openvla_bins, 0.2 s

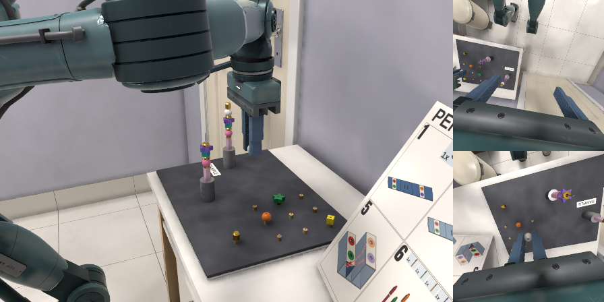R 45 -9 710, 3 91 42, -36 -38 85, 15. L -167 -307 844, 3 90 43, -32 -40 86, 110. Base. Camera 1210, -3 -90 -43

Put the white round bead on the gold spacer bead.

104 106 136 127 130 129 24 128 128 128 128 128 128 255 128 128 128
